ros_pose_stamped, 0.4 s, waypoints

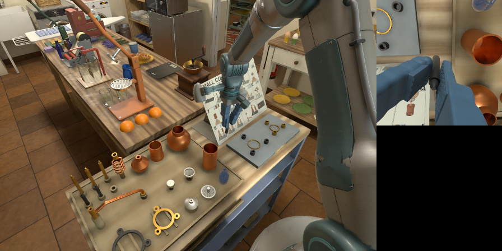R 474 -329 193, 0 1 -100, 44 90 0, 11. Base. Camera 148 234 738, 52 -55 -66, -74 -67 -3
pose: {position: {x: 0.4737, y: -0.3288, z: 0.1932}, orientation: {x: -0.226, y: -0.974, z: -0.002, w: 0.003}}
gripper: {position: 0.0106}
base: {forward: 0.0000, left: 0.0000, turn_left: 0.000}

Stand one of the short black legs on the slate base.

pose: {position: {x: 0.4550, y: -0.4539, z: 0.1341}, orientation: {x: -0.219, y: -0.976, z: 0.001, w: 0.002}}
gripper: {position: 0.0002}
base: {forward: 0.0000, left: -0.0002, turn_left: 0.000}
